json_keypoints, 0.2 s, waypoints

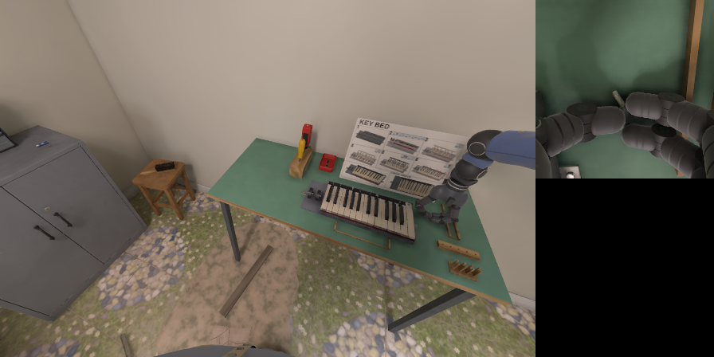R 750 -571 0, -5 -2 -100, -33 -95 3, 0, tips 0 -11 158, 15 10 160, -15 8 159. Base. Camera 131 1 704, 71 15 -69, 19 -98 -1
{"arm": {"points": [755.5, -569.3, 119.8, 753.1, -561.7, -0.3, 746.6, -580.6, 0.3], "thumb": [0.0, -11.3, 158.4], "index": [15.2, 10.2, 160.2], "middle": [-15.2, 8.3, 159.2]}, "base": [0.0, 0.0, 0.000]}

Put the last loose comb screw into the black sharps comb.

{"arm": {"points": [755.6, -569.4, 129.2, 753.2, -561.7, 9.1, 746.6, -580.7, 9.6], "thumb": [0.0, -10.0, 157.4], "index": [15.2, 8.9, 159.0], "middle": [-15.2, 8.1, 159.1]}}
